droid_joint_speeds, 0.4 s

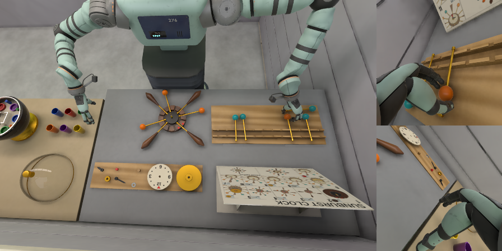R joints -9 61 12 134 72 -81 49, 380 -362 841, 0 -1 -100, 99 11 0, 81, tips 13 -10 103, 18 89 104, 3 90 105. L joints 53 108 -94 116 34 -47 134, 353 555 772, 1 0 -100, -67 -74 -1, 37, tips 12 -15 104, 20 -64 105, 5 -64 105. Torso joints 199. Base. Camera 731 146 1619, -35 -7 -93, -4 100 -6

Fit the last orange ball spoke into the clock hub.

[0.00, 0.00, 0.00, 0.00, 0.00, 0.00, 0.00, 0.00, 0.000, 0.000, 0.000, 0.000, 0.000, 0.000, 0.000, 0.000, 0.000, -0.02, -0.03, 0.00, -0.02, -0.03, 0.00, 0.03, 0.63, 0.000, -0.013, 0.000, 0.000, 0.013, 0.000, 0.000, 0.012, 0.000, 0.000, 0.000, 0.000, 0.000]
